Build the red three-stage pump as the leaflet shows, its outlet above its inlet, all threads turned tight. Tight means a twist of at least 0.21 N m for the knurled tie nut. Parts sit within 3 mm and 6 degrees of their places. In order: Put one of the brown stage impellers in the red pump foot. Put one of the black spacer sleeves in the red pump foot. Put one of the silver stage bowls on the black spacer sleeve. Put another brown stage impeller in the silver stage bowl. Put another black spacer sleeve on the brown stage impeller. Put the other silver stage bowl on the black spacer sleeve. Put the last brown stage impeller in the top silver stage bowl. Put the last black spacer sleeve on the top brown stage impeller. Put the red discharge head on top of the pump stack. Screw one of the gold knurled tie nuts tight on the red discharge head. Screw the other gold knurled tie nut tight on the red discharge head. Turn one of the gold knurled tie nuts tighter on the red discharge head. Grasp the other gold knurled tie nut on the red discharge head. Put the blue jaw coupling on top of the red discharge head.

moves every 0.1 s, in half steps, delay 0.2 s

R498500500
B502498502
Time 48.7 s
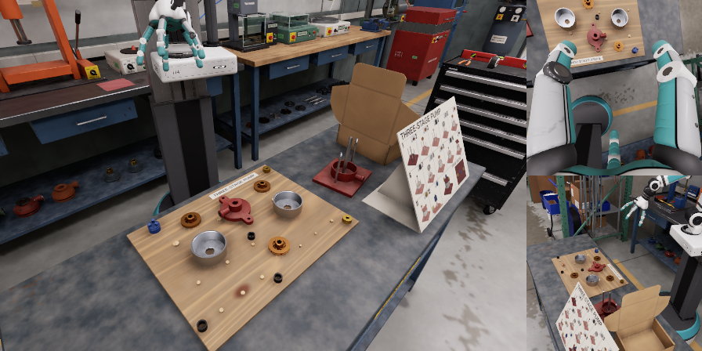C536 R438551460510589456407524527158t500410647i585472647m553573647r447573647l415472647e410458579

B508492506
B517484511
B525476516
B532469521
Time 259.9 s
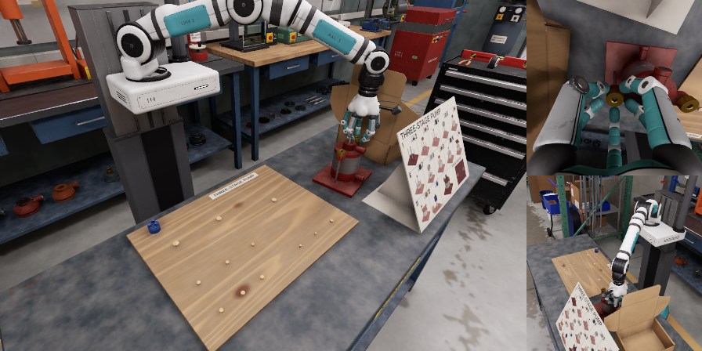C536 R584614471500600500400500492037t500475646i525492646m515523646r485521647l476491647e488517481

R487432489499446496500m500495499
R484454483495426489500
R479478482492414481500
R479490482488410474500
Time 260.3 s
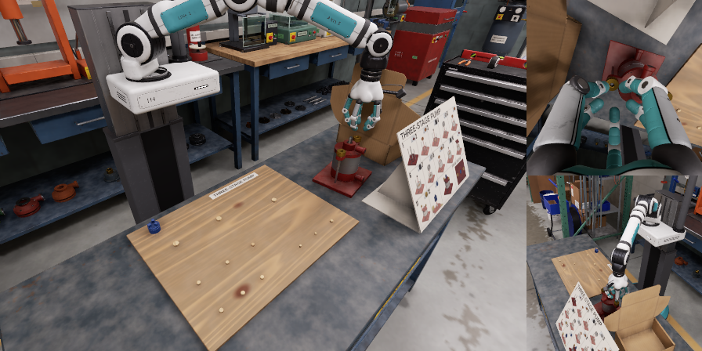C536 R583601470502600500405502470038t500474647i525492646m515524647r485521647l475492647e484508481

R479496480481412471500m500499500
R479500480475412471500
R479502482471414472500
R479502482466418475500
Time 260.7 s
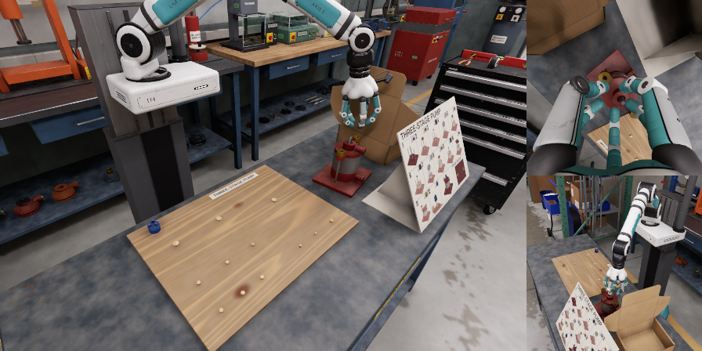C536 R580598465521598497445509417036t500474647i525492646m515522646r485521647l475492647e475493480

R481502482462420478500
R481502482458422485500
R481502480455422492500
R481500482454422498500
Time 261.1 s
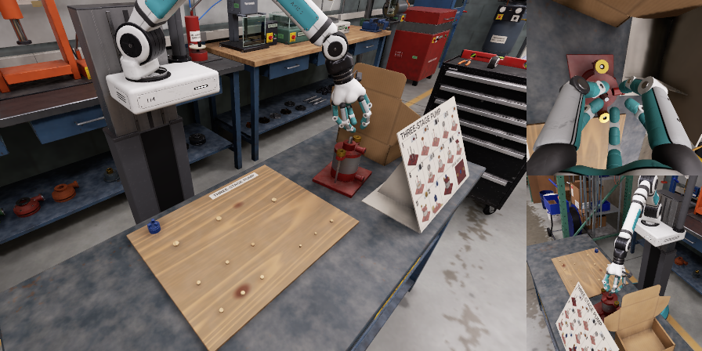C536 R577599461543590493506489401036t500474647i525492646m515521646r485521647l475492647e467484480

R483500481454422504500
R483502481453422509500
R483502479453422511500
R483502479456422512500
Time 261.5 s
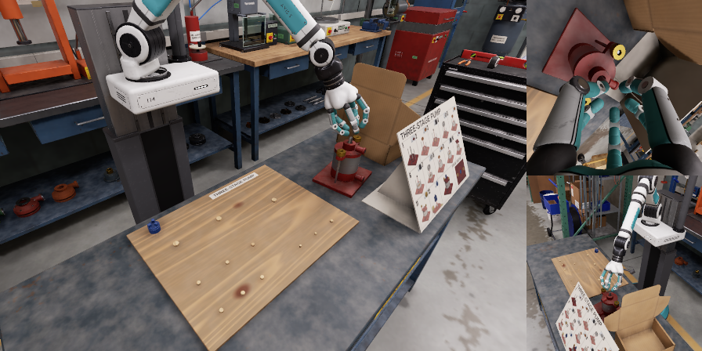C536 R573600457549586490559459430036t500474647i525492646m515521646r485521647l475492647e464481479

R483500481458424516500
R484500483462426521500
R486500483465426526500
R485502481472426531500
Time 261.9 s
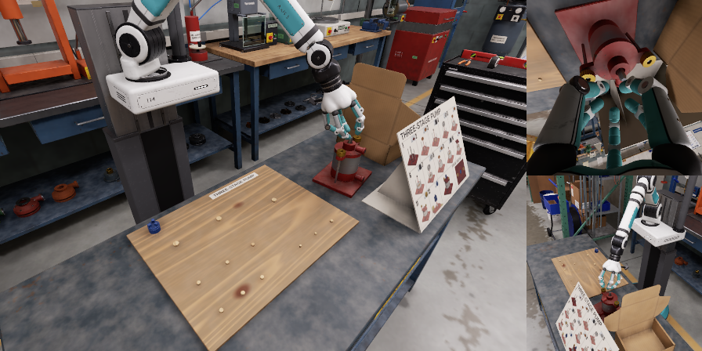C536 R570601453547588490587452492036t500474647i525492646m515521646r485521647l475492647e463481477

R485504481477424534500
R488510482481426535500
R488520484488432536500
R493532489497454533500
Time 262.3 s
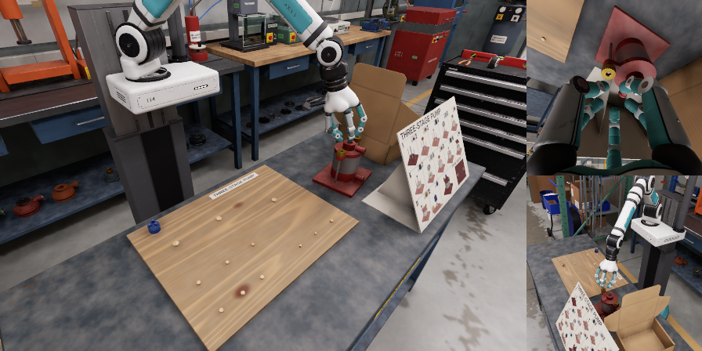C536 R567602449531595492583477551036t500474647i525492646m515521646r485521647l475492647e466484474

R497542497505482532500
R498542500508496525500
R498536500506500515500
R498520498502502508500
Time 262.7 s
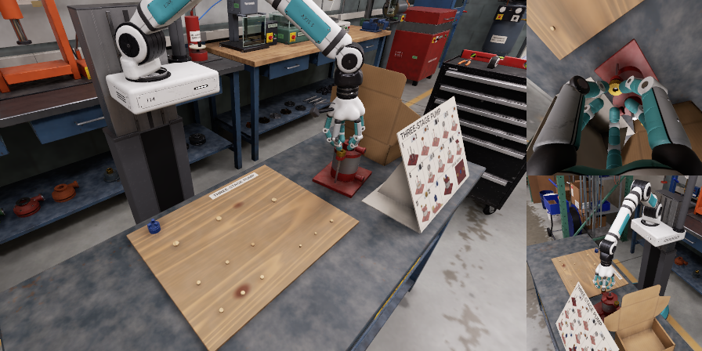C536 R565609446507600497563498577036t500474647i525492646m515521646r485521647l475492647e475496471

R496506501
hold
hold
hold
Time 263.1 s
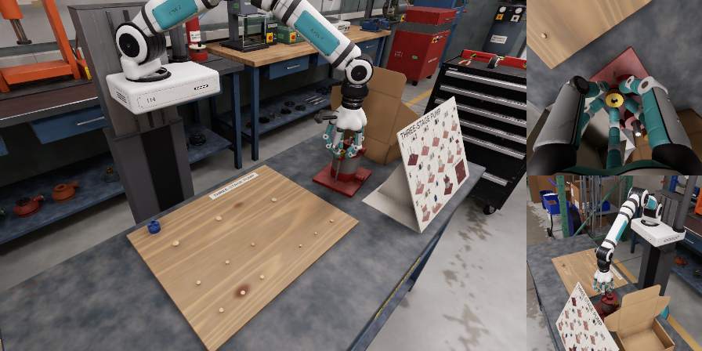C536 R565615446499600500564501577036t500474647i525492646m515521646r485521647l475492647e479502470

R500500500t500502500r501499500l501500500
R500500500502502498500t500505500i496502500m498497500r503496500l505501500
Rt500506500m497496500r503495500
R496498499500510498500t500506500i495502500r503495500l505502500
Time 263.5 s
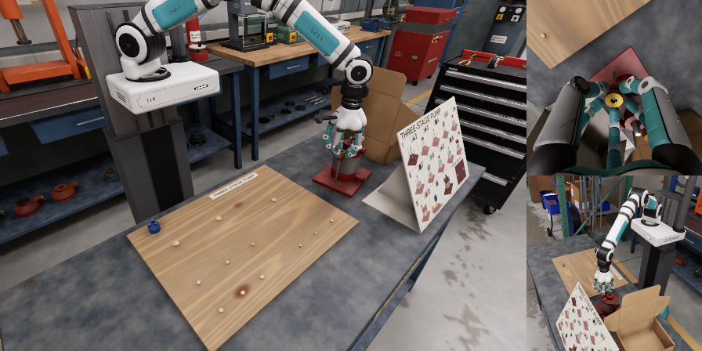C536 R565615447499600500564500577035t500475647i525492646m515521646r485521647l476492647e479502470

R498498500500544500500t500502500i495501500m497496500r503495500l505502500
R498498500500580500500t500500499i495501500m497496500r503495500l505502500
R498498500500598500500i500500499m497496500r500499499l506502499
R496498501500600500500t500507498i495503497m497497498r503496497l506501497
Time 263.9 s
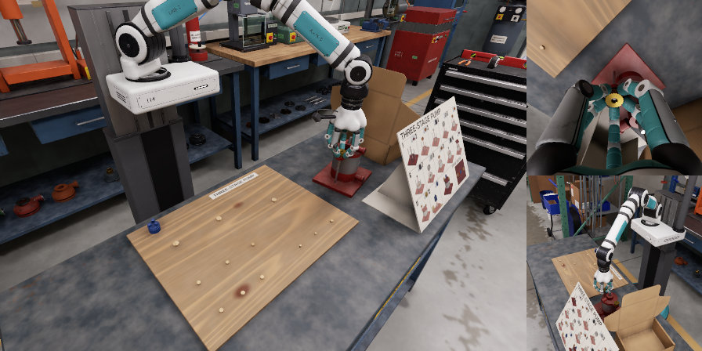C536 R565615446500600500580500559025t500479648i520493647m512517647r489516647l481494647e479502470

R496498501500600500500t500511495i488506493m493494494r507490493l513501492
R496498501500602500500t500515493i484506491m489490491r510486491l519501489
R498498502500602500500t500515493i483506491m488488491r510484490l520501489
R498496502500600500500t500514493i484506491m488489491l520500489
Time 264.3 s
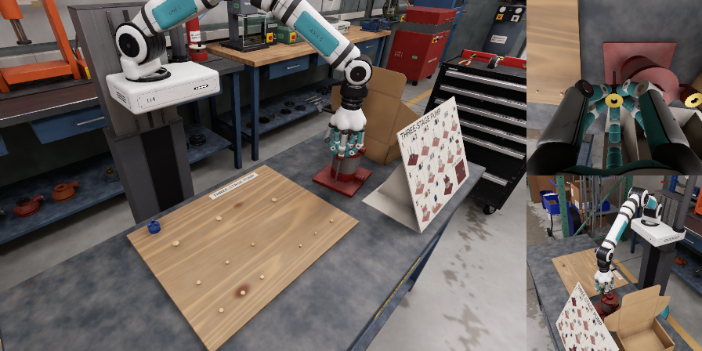C536 R565615446500600500599500487022t500480647i519494646m513514646r490516647l481496647e479502470

R498496502500600500500
R498496500500600498500m487490491l520499489
R498496500500602498500
R498496502500602500500i487510492m485491491r507482490l521496489
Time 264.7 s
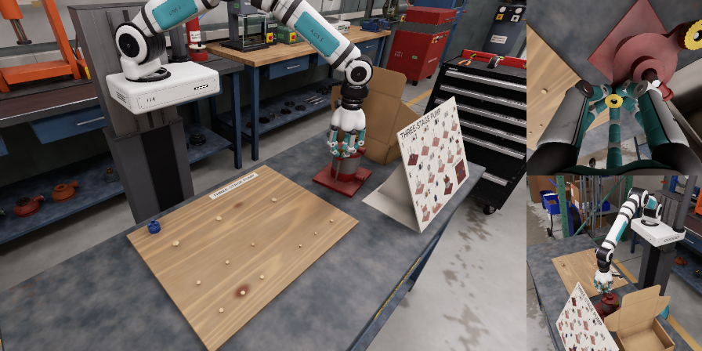C536 R565615446499600500562500422022t500481647i517492646m513514646r490516647l481497647e479503470

R498496502500602500500
R498496502500602500500
R498496502500600500500
R498496502500600500500
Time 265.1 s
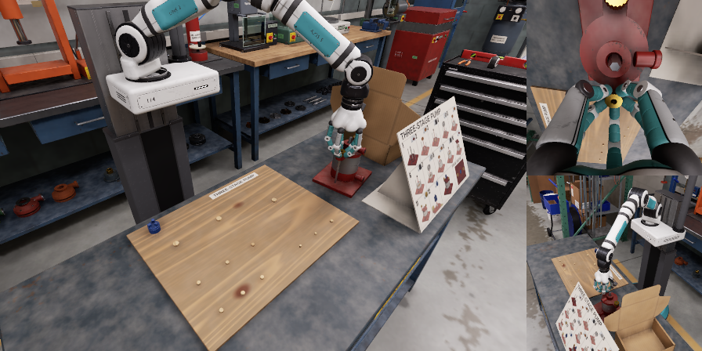C536 R565615446499600500490500401022t500481647i517494646m512514646r489515647l481496647e479503470

R498496502500602498500m486491491l521497489
R498496502500602498500
R498496502500602500500
R498496502500594500500
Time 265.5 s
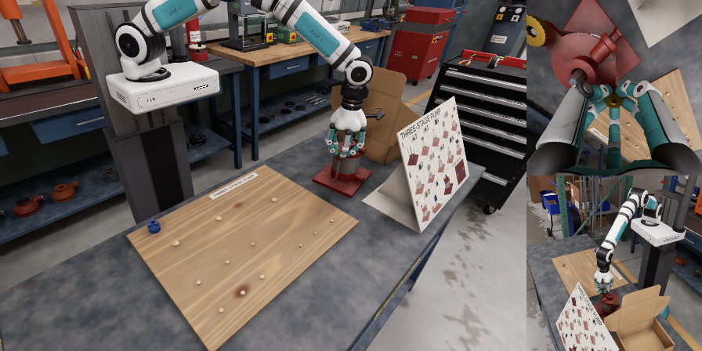C536 R565615446499600500423500436022t500481647i517494646m512515646r489515647l481496647e479503470

R500496502500558498500i487511491r506481489l521496489
R498496500500522498500i488514491m486489490r502478489l519502489
hold
Ri490515492r500476489l514510491
